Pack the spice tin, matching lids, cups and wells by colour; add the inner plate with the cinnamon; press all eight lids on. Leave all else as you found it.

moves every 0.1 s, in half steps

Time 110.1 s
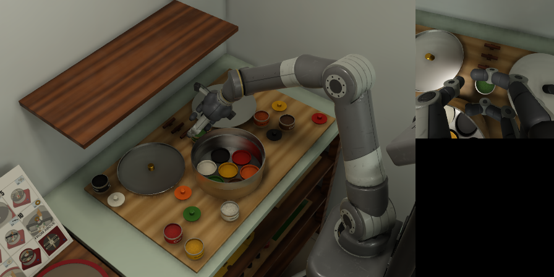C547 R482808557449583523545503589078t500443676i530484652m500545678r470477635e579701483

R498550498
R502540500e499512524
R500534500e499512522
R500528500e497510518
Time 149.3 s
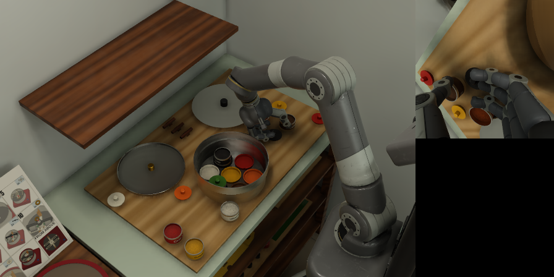C547 R541825558534594508408534481053t500420674i530484652m500496667r470484652e569706487

hold
hold
R506512499
R510516499
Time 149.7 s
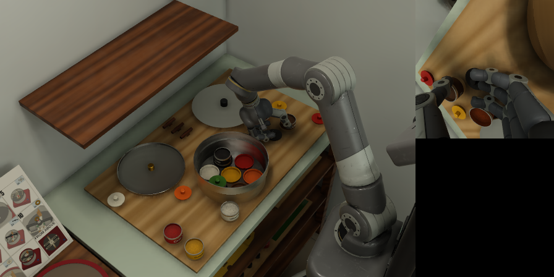C547 R542825558534594508408535481054t500419674i530484652m500496667r470484652e569706487

hold
hold
hold
hold
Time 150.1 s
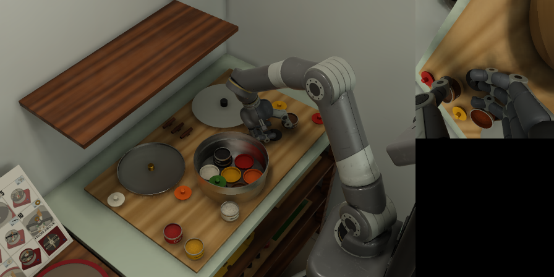C547 R542825558535593508408536482056t500417673i530484652m500496667r470484652e569706487

hold
Rt500526504
hold
hold
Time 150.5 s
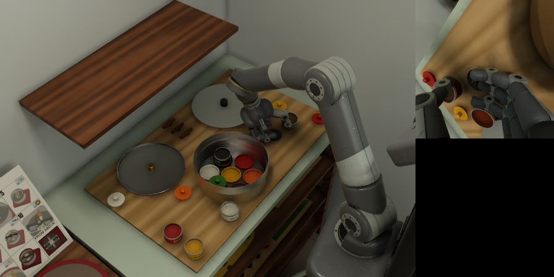C547 R543825558535593508408536482050t500423674i530484652m500496667r470484652e569706487

hold
R500516502t500520503
hold
Rm500502502
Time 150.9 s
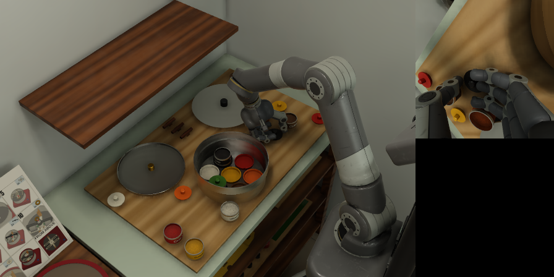C547 R542827558533594507408534481029t500440677i530484652m500493665r470484652e570706488

Rm500506505
Rm500508506
Rm500510506
Rm500512507
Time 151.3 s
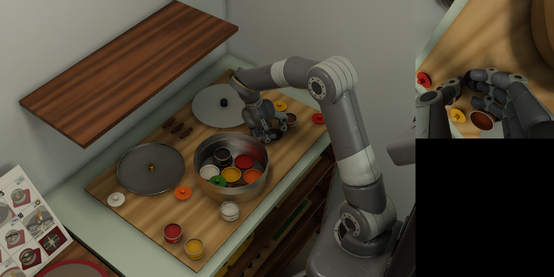C547 R543826558531595507407532481027t500443677i530484652m500494666r470484652e570706488

Rm500513507
hold
R500500502m500513507
R500498502
R500498502m500511506
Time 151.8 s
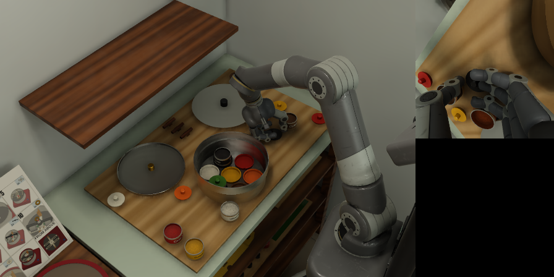C547 R543826558531595507407532481031t500443677i530484652m500497667r470484652e571706488

Rm500508505
Rm500505504
Rm500502503
Rt500511499m500501502
Rt500521500m500500501
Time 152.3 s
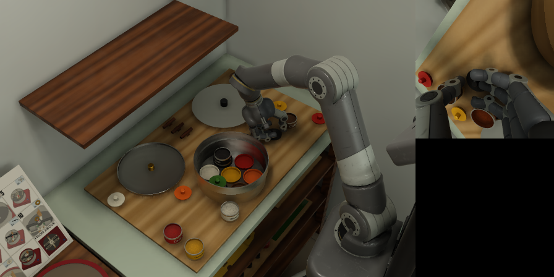C547 R543825558531595507407532481027t500447677i530484652m500497669r470484652e571706488

Rt500518501m500498498
Rt500515501m500497497
Rt500515501m500497496
Rt500515500
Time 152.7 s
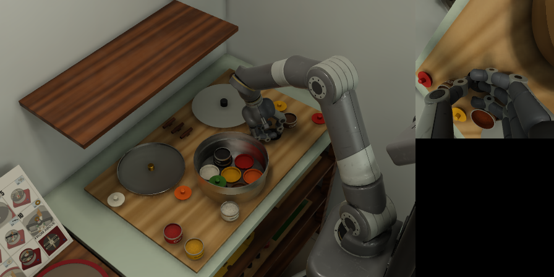C547 R543826558531595506407532481011t500463679i530484652m500497667r470484652e571706488

Rt500515500
Rt500517498m500494497
Rt500516498m500491496
Rm500491497
Rm500491498
